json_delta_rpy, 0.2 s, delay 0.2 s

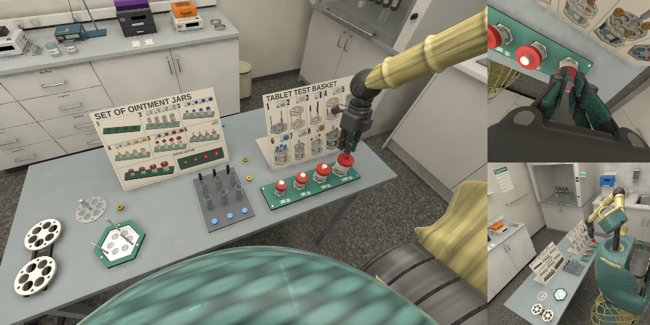R 507 -561 1019, -15 -3 -99, 21 -98 0, 13. Base. Head -20 51. Camera 122 -27 1602, 59 -21 -78, -34 -94 0

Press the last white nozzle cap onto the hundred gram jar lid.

{"arm": {"position": {"x": -4.6, "y": -0.9, "z": -2.8}, "grip": 0.00}}
